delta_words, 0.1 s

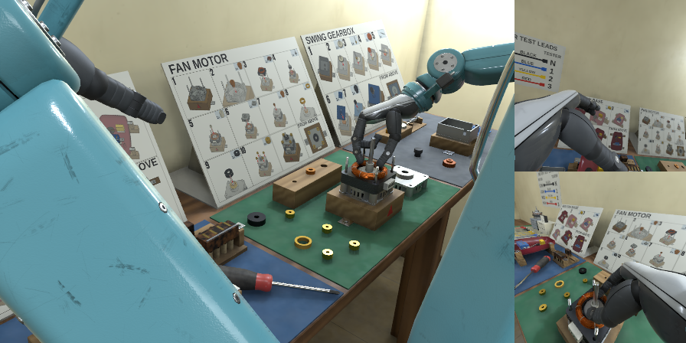R 224 374 842, -21 82 -53, -93 0 37, 12, tips 15 28 124, 15 66 125, 6 44 74. L -130 112 371, 33 50 80, 89 13 -44, 96, tips 15 12 123, 21 -106 124, 4 -106 125. Base. Camera 484, 1 43 90, 100 -2 0

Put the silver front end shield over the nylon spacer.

R up 18 tipaway 0 open 1t500500500i499500500m500500501 L right 0 B500500500
